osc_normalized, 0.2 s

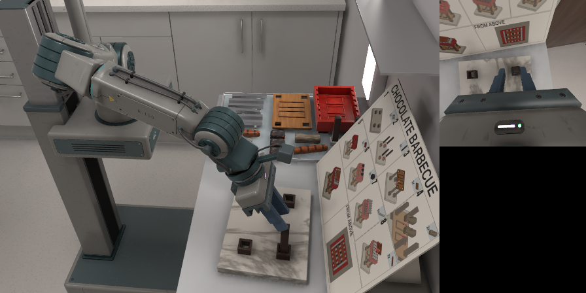R 543 -479 1007, 50 -5 -86, -8 -100 1, 31. Base. Camera 521 -1031 1637, -12 76 -63, 99 12 -5

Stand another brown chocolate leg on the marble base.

[0.056, 0.211, 0.152, 0.002, 0.012, 0.012, 0.44, 0.000, 0.000, 0.000]
